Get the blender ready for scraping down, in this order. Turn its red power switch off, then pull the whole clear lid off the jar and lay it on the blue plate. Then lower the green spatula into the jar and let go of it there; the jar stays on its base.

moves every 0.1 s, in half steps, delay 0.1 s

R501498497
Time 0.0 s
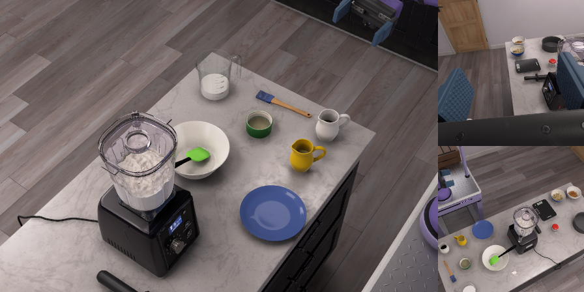C551 R570722512433507426426490566094e677705477

R486522496501502497500
R461560497503506494500
R447582496505508493500
R445586497503508494500
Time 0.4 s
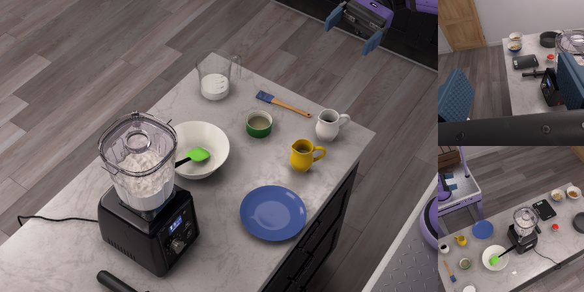C551 R561735511430512429428491569094e671704478

R445588497502508492500
R443588498504508491500
R445586497505508493500
R445588497505508493500
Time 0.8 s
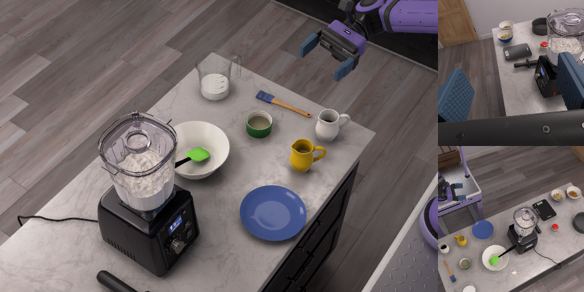C551 R549753511428517433431494572094e657703481

R445586497504508491500
R445586497504508491500
R445586497504508491500
R445586497504508491500
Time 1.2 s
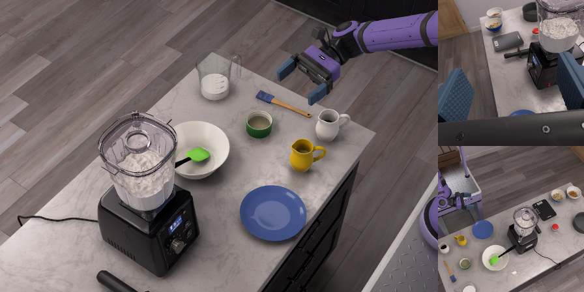C551 R537772511425524438435496576094e640705484

R445588497505508493500
R445588497505508493500
R445586497504508491500e413526506
R445586497504510491500
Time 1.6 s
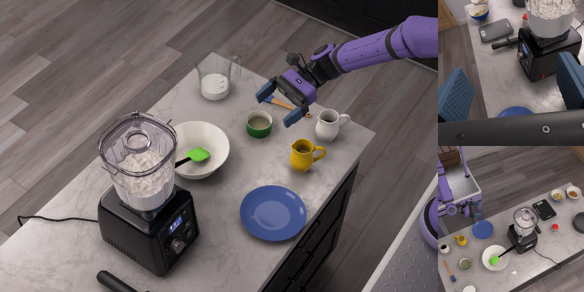C551 R524792511424530443439498579094e621709487

R446586499505510493500
R447586501505508493500
R444588500504508491500
R445588497504508491500
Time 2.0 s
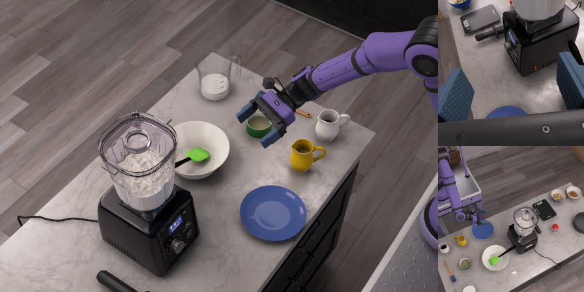C551 R512812511423537448444499583094e603717488

R446586499505508493500e418548499
R446586499505508493500e419552496
R445586497505508493500e425556497
R446586499504508491500e428558500
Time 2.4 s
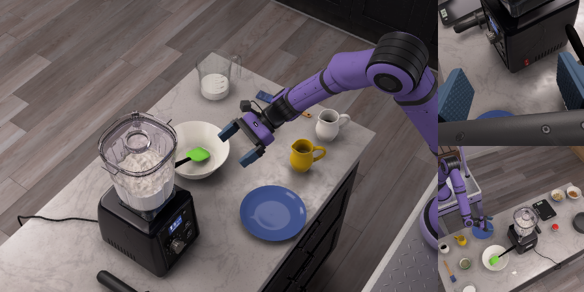C551 R499831510422543454449499586094e585729488

R445586497504508491500e430560499
R446586499505510493500e434564497
R446586499503510494500e435566496
R446586499503508494500e440568496
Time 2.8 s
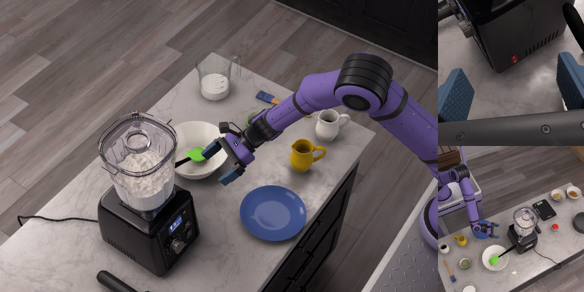C551 R487851510422549460455500589094e570743487

R461562500503506494500
R484524500
hold
hold
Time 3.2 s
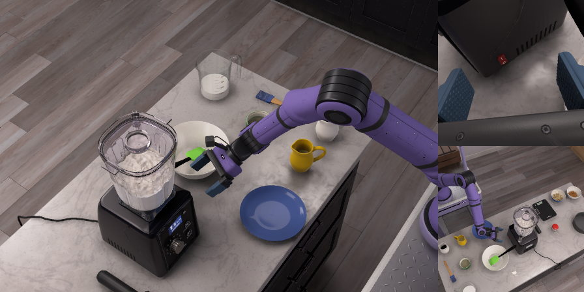C551 R481860510423552463457500590094e565750487

hold
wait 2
R503494498
hold
hold
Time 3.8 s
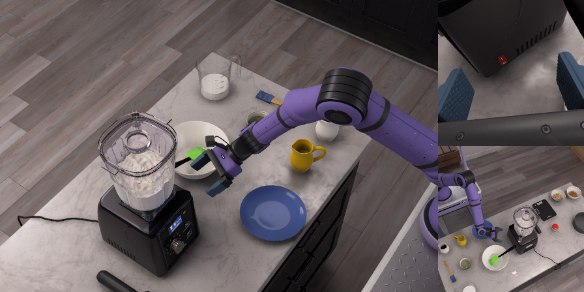C551 R481859510423552463457500590094e565749487

R502502499500500500460
R496524493504500500460
R490548487508498498460
R487558485510498497460
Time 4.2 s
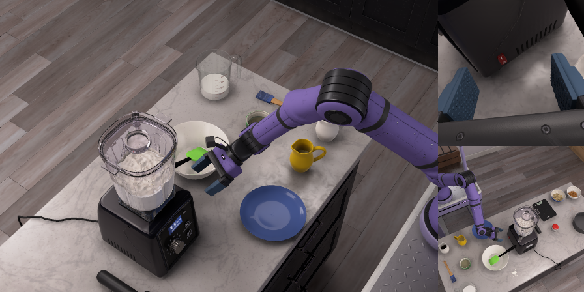C551 R481863509423553464457499590060e562753486

R489560485510498497460e468544481
R489558485510498497468
R488558486511500498500
R488558486510500497500
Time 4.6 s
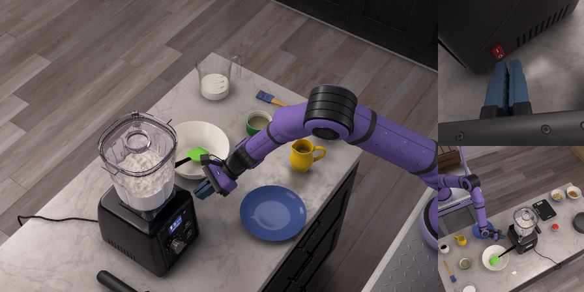C551 R477876506425557467455493589000e556762483

R488554486510498497500
R487538485
R485520481
R484506479
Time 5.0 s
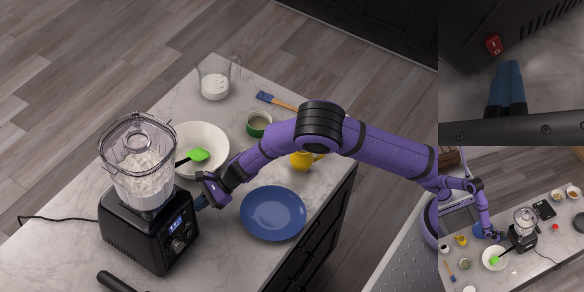C551 R474887503426560469454489588000e552769481

R485498478e495506480
R491496484e497504483
R493494488e500500493
hold
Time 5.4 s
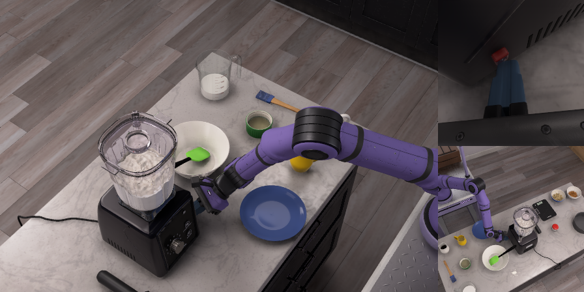C551 R472888501426560470455489589000e552770478

hold
R513488502
R530474515
R534442519500500500500
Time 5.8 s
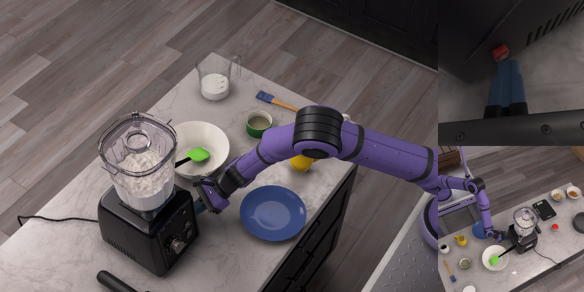C551 R475886502426560469454489588000e553768479

R525414520
R516398516500498500500e546426503
R509392516498494501540e547430505
R500392512497490499540e545438511
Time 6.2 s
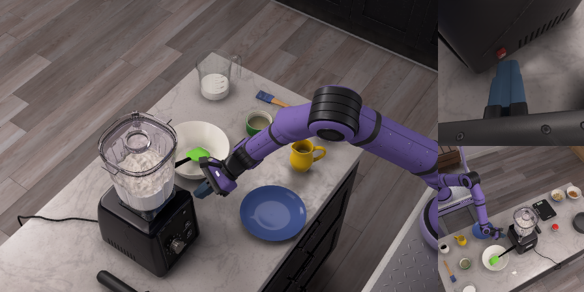C551 R479865505427560468453489588006e562752481

R492392514497486499540e541448515
R484396512495482499540e533462518
R479398512493478500526e527472519
R480396514493478500500e522478518
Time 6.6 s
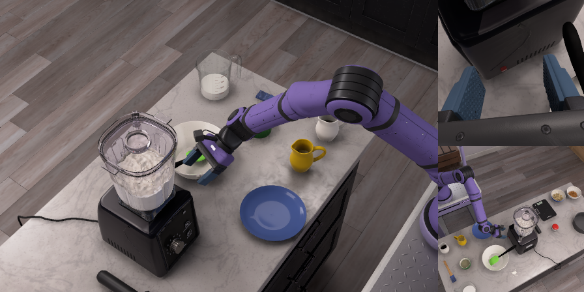C551 R475842509432559457442493581072e570742484

R480394514493478500500e516484516
R479396512493478500500
R480396514495478499500
R479396512496478500500
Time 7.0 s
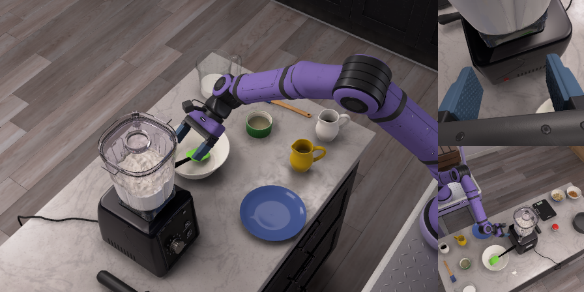C551 R470819512441558443429497571072e574739488

R481396511494478501500e499504522
R481396507493480500500e497506518
R483394503496484500500e500504516
R485394495498490501500e505496509
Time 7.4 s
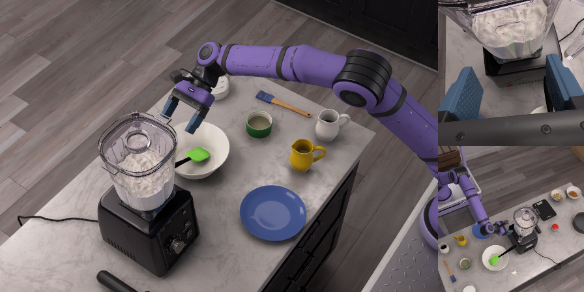C551 R465794514451556433419500559072e574740492

R488400486498496501500e507492500
R494440490
R500476496
hold
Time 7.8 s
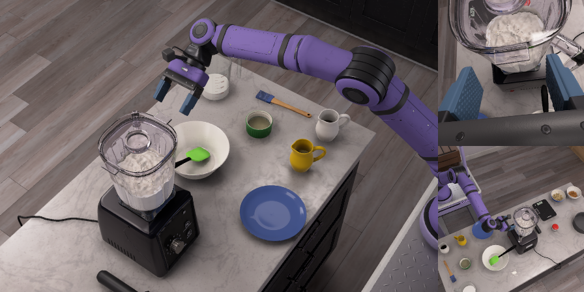C551 R464783513451555432419500558072e575738492

hold
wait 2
R501500497
hold
hold
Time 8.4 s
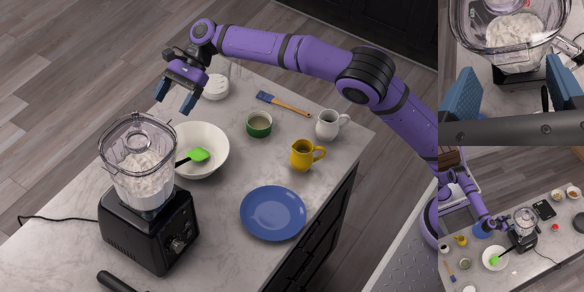C551 R464784512451555432419500558072e575738492

hold
R495508487
R485518474
R480524470
R484518477
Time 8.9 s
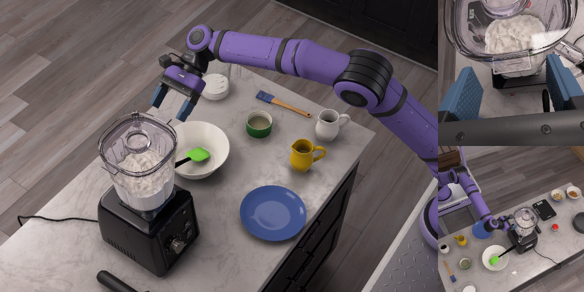C551 R461787508451555432419500558072e574740490

R491512484
R497504490
hold
hold
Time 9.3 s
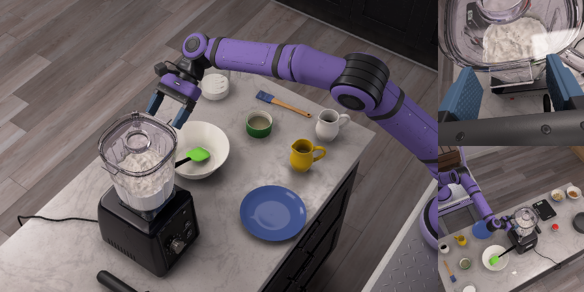C551 R459789506451555432419500558072e573741490

R503498501500500500460
R502498499500500500460
R502498499500500500460
R502498496500500500460
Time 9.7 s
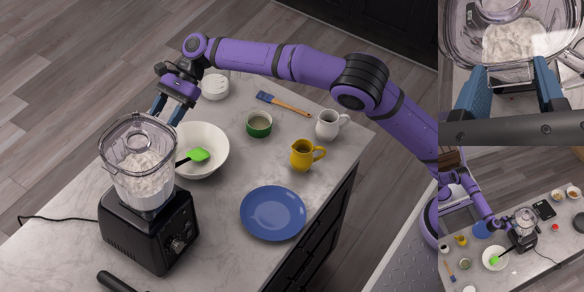C551 R459789506451555432419500558044e573741490

R502498496500500500490
R502498496500500500490
R502498496500500500490
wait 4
R502482496
R502464496
R502440496
R502432499498500501500
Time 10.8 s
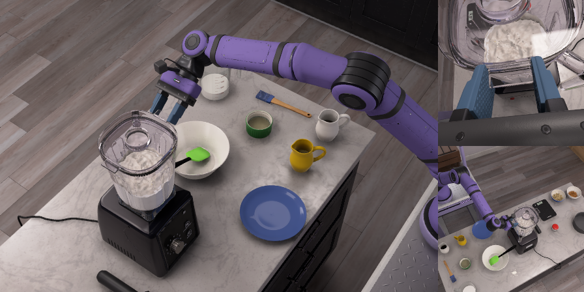C551 R459784506452556433419500558043e574740490

R503452501
R503482501
R502494499
hold
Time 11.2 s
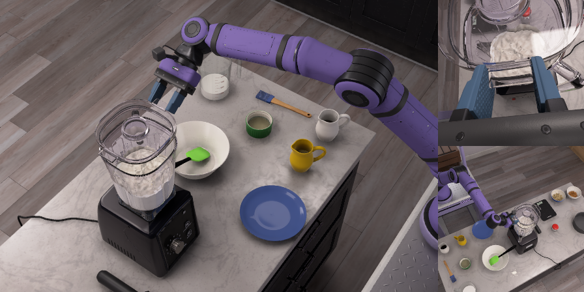C551 R459777506451555432419500558043e575739490

hold
hold
R548494511498504501500e530468487
R594490527497508502500
R613484532498508504500
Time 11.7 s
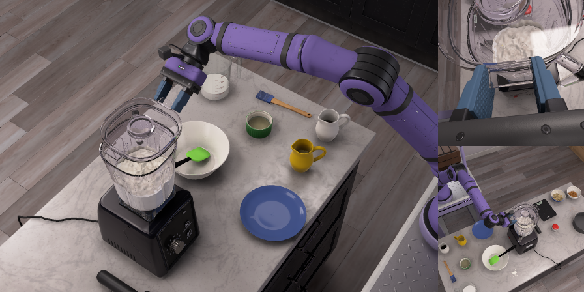C551 R469776509449554433421500561043e582732488

R609490532498508501500
R608492530498508501500
R608496527498508501500
R607508526498510501500
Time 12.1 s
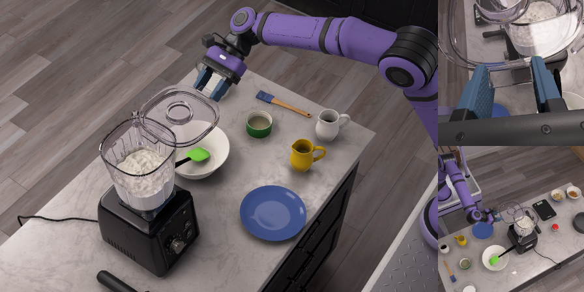C551 R492775516444553436425500566043e600719488

R604522523498510501500e565466492
R598540517498510501500
R592556511500510500500
R582570506500512500500
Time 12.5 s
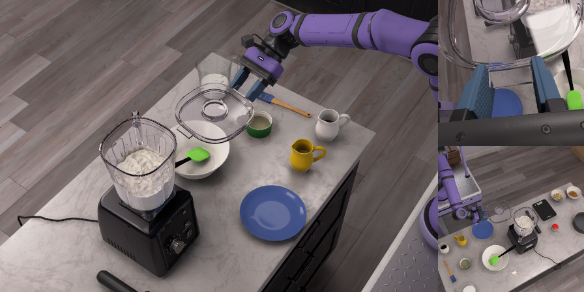C551 R513784520439553441430500572043e613712487

R575582503498512501500
R563588498498510501500
R557592495500510500500
R551596492500510500500e475510505
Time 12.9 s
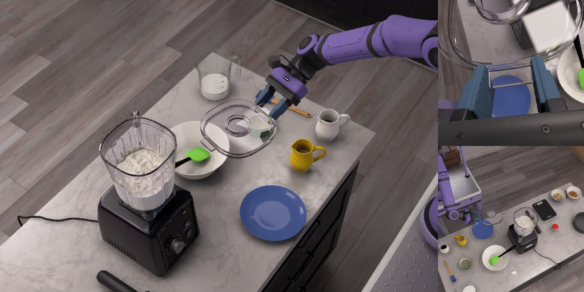C551 R529806521433552447438500578043e615712488

R545598490500510500500
R540600489500510500500
R540600489500510500500
R536600486500508500500
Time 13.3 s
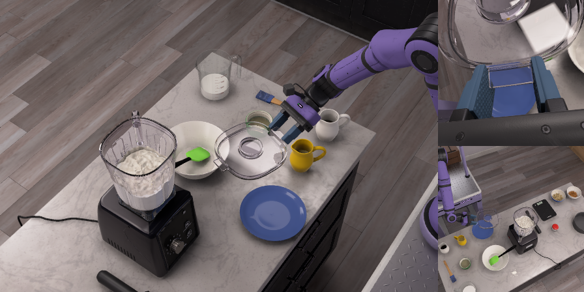C551 R537826519430553452443500582043e606716491

R536602486500508500500e425546522
R536604486500510500500
R534602487500510500500
R534600487500508500500
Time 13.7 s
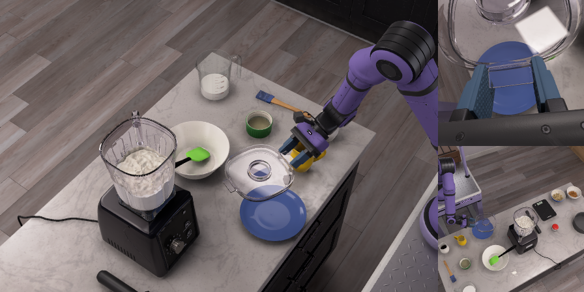C551 R544849516427553457449500586043e589728497

R536602486500508500500e415582537
R537602488500510500500e415592537
R534596487500510500500e424596540
R521558492
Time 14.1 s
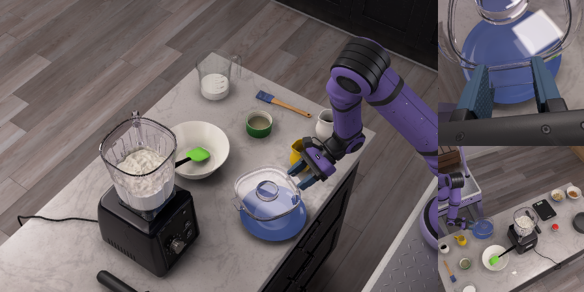C551 R551872514424553462456500590043e571747505

hold
R503498498
hold
R502500499499500503500
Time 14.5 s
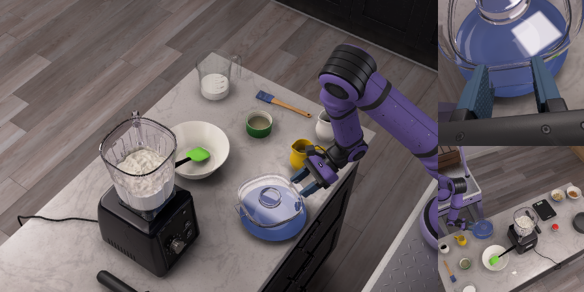C551 R552875513424553462456500590043e569749506

R508516498
R515532498
R519540496
R517540497
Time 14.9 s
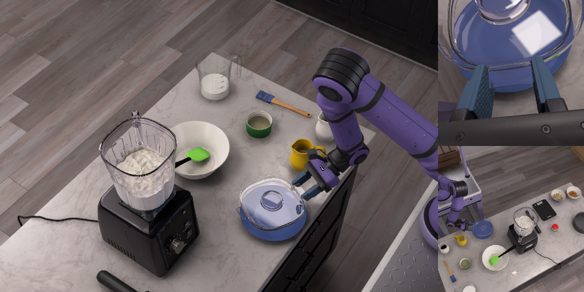C551 R555882513424553462456500590043e565757510

R511530498
R506522499
R503512498
R499504498
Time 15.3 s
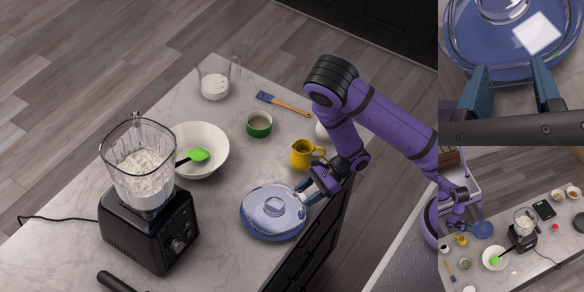C551 R556887513424553462456500590043e562763513

hold
R502498499
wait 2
R501498497500500500527
hold
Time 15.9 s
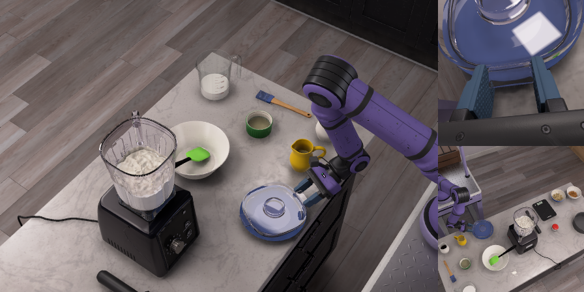C551 R556887513424553462456500590043e562764513

hold
hold
hold
hold
R505466501e514468485
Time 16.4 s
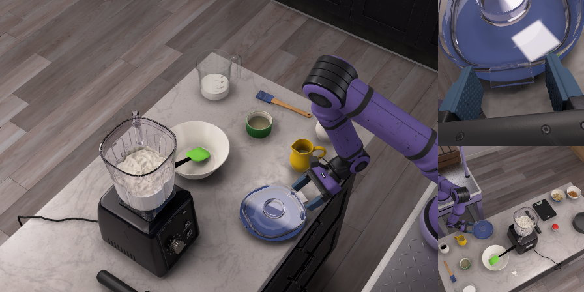C551 R556887513424553462456500590070e562764513

R503434505503500501500
R481426511506500499500
R453432515511498498500
R431438517515496498500
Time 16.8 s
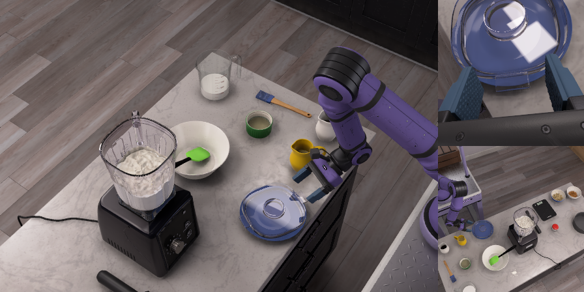C551 R553875515424554464456497590070e571747505

R419446519517498497500e533444442
R414446522517498497500e528454445
R414448522517498497500e526464453
R413452521517498497500e519474461
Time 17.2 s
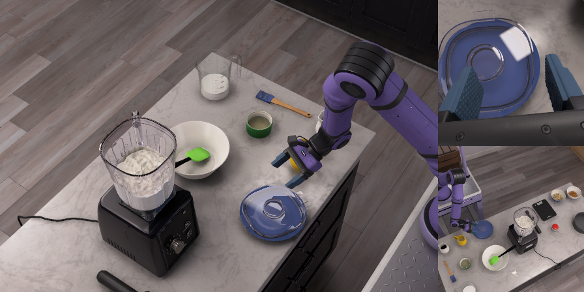C551 R535863519426560469453487587070e578736493

R411456522520498498495
R407462524520498498500
R405468523520498498500
R405474523520498498500
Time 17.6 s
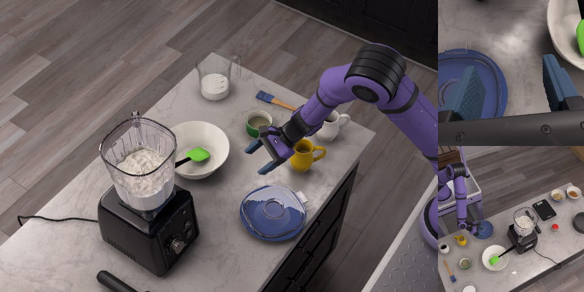C551 R514854524428565477451476584065e579734487

R405480523520496498500e474522478
R403488524520496495500
R400494523520498495500
R402498522520498498500
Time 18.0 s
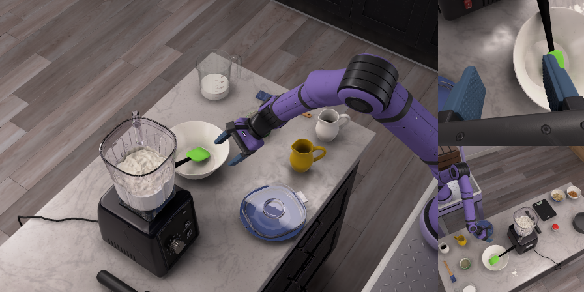C551 R492850530430570485448466578065e573740484

R403502519520498498500e455550489
R404514505515498498500e452556484
R408528484511498498500
R415542466507498500500
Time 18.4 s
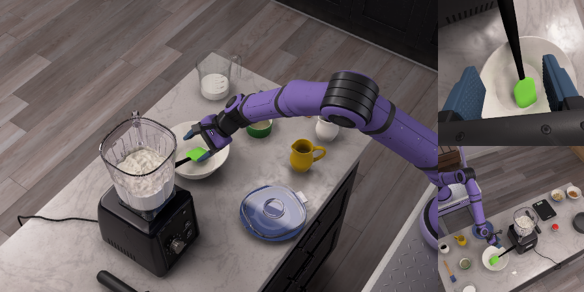C551 R470852532432573492446457573065e563752481

R430546459503500501500
R461530472
R489512488
hold
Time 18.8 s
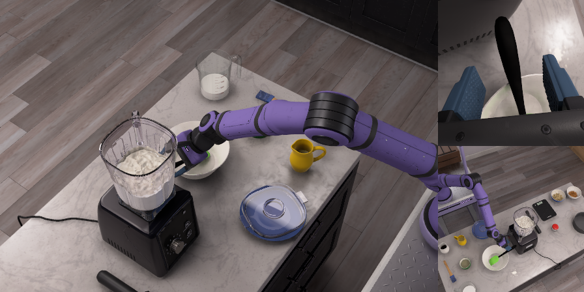C551 R458859525432573494446456572065e558759479

R503500498
R502500499500500500487
R490512499
R477526497e480534498
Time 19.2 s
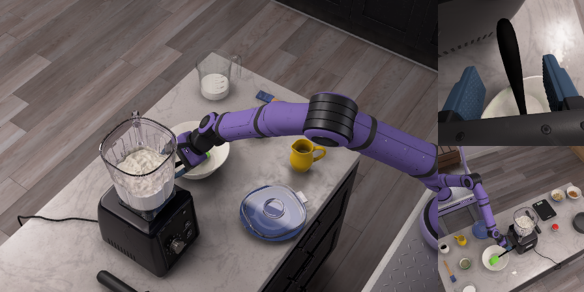C551 R457861525432573494446456572052e557761479

R472532495
R472532495
R476530498
R477526497
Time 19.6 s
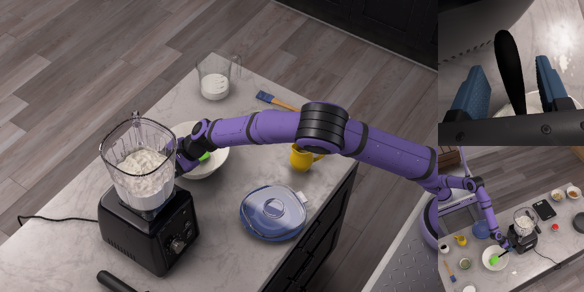C551 R451868524432573494446456572052e552769480

R485516497
R495506499
hold
hold
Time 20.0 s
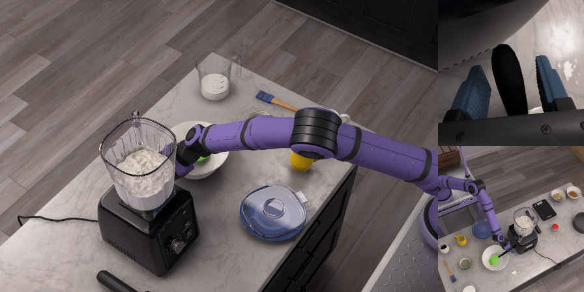C551 R448871524432573494446456572052e551772480

R502496499500500500460
R502496499500500500460
R502498499500500500460
R503498501500500500473
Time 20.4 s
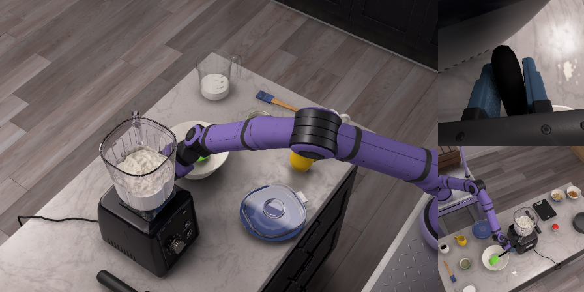C551 R448871524432573494446456572020e551772480

hold
hold
hold
hold
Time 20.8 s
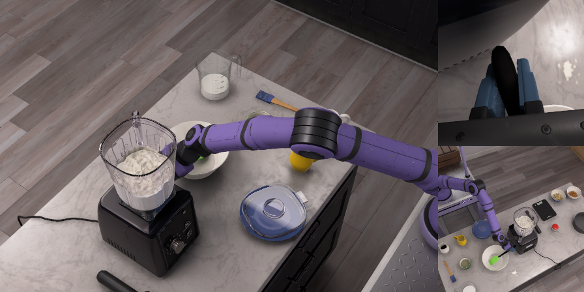C551 R448871524432573494446456571016e551772480

hold
hold
R508468507
R513436515e518462499
R518420520e523456496
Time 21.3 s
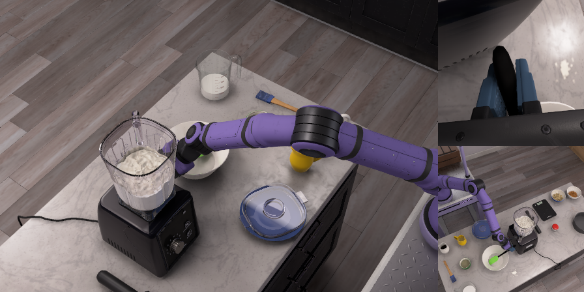C551 R450862526432573494446456572014e553768480

R516424516e523458496
R513416511498502504500e527454498
R510406506494504506500e531448498
R507394500491506508500e534446499
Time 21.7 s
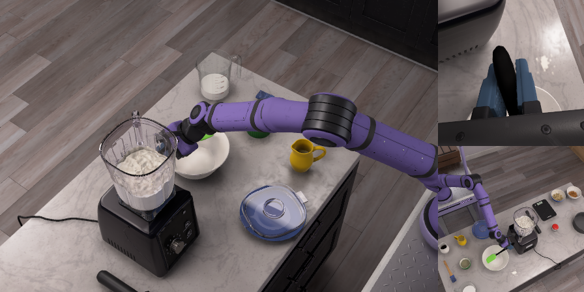C551 R452846528430571493448456574014e559757479

R505390497487506510500e537448500
R504388495485506511500e537450500
R504388495487506510500e537452497
R503384494487506510500e537454497
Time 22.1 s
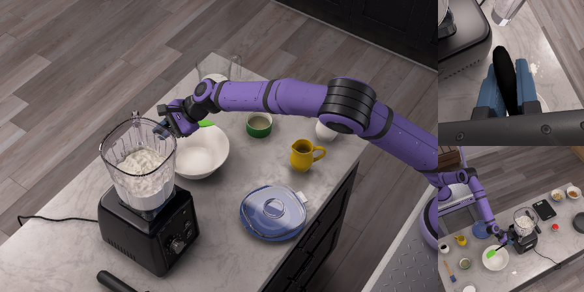C551 R453819528424564490456461581014e567745479

R503386494485506511500e536458498
R504386495485506511500e536462498
R504386495488506511500
R503388494488506511500
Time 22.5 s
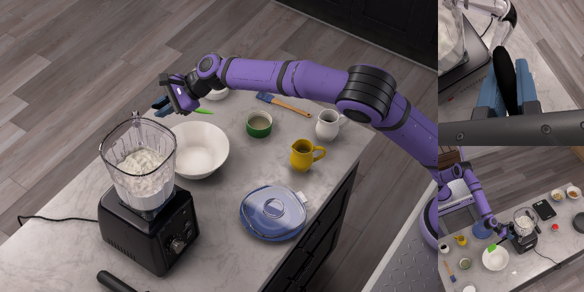C551 R453798527419558487462466586014e576736478

R503386494485508511500
R504388495485508511500e530474496
R506388494487506510500e527478494
R503386494487506510500e526478497
